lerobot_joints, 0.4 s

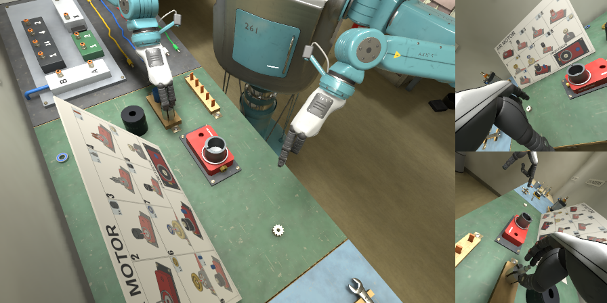R joints 94 57 -81 124 74 -62 26, 472 -150 89, 0 -1 -100, 72 70 -1, 26, tips 15 26 124, 24 68 125, 7 67 125. L joints 111 58 -90 126 68 -75 62, 496 197 141, 0 -1 -100, -98 17 0, 72, tips 15 12 123, 15 -106 124, 6 -44 75. Torso joints 240. Base. Camera 879 171 621, -52 -17 -84, -42 91 8
{"right_j1.pos": 94.3, "right_j2.pos": 56.8, "right_j3.pos": -81.1, "right_j4.pos": 124.4, "right_j5.pos": 73.5, "right_j6.pos": -61.5, "right_j7.pos": 26.4, "right_grip.pos": 28, "right_thumb_x.pos": 15.1, "right_thumb_y.pos": 25.9, "right_thumb_z.pos": 124.2, "right_index_x.pos": 23.9, "right_index_y.pos": 67.6, "right_index_z.pos": 124.9, "right_middle_x.pos": 6.6, "right_middle_y.pos": 67.2, "right_middle_z.pos": 124.9, "left_j1.pos": 111.0, "left_j2.pos": 57.7, "left_j3.pos": -89.8, "left_j4.pos": 126.1, "left_j5.pos": 67.5, "left_j6.pos": -74.8, "left_j7.pos": 62.2, "left_grip.pos": 75, "left_thumb_x.pos": 15.4, "left_thumb_y.pos": 12.4, "left_thumb_z.pos": 122.9, "left_index_x.pos": 15.3, "left_index_y.pos": -105.8, "left_index_z.pos": 123.6, "left_middle_x.pos": 5.7, "left_middle_y.pos": -43.6, "left_middle_z.pos": 74.5, "t1.pos": 240.1, "forward.pos": 0.0, "left.pos": 0.0, "turn_left.pos": 0.0}

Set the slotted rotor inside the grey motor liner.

{"right_j1.pos": 92.8, "right_j2.pos": 57.0, "right_j3.pos": -81.7, "right_j4.pos": 124.5, "right_j5.pos": 71.7, "right_j6.pos": -60.4, "right_j7.pos": 26.6, "right_grip.pos": 28, "right_thumb_x.pos": 15.3, "right_thumb_y.pos": 26.2, "right_thumb_z.pos": 124.6, "right_index_x.pos": 23.9, "right_index_y.pos": 67.7, "right_index_z.pos": 124.9, "right_middle_x.pos": 6.6, "right_middle_y.pos": 66.6, "right_middle_z.pos": 124.9, "left_j1.pos": 111.0, "left_j2.pos": 57.7, "left_j3.pos": -89.8, "left_j4.pos": 126.1, "left_j5.pos": 67.5, "left_j6.pos": -74.8, "left_j7.pos": 62.2, "left_grip.pos": 74, "left_thumb_x.pos": 14.8, "left_thumb_y.pos": 12.0, "left_thumb_z.pos": 122.9, "left_index_x.pos": 15.1, "left_index_y.pos": -105.0, "left_index_z.pos": 123.3, "left_middle_x.pos": 6.0, "left_middle_y.pos": -43.9, "left_middle_z.pos": 75.2, "t1.pos": 240.1, "forward.pos": 0.1, "left.pos": 0.1, "turn_left.pos": 0.0}
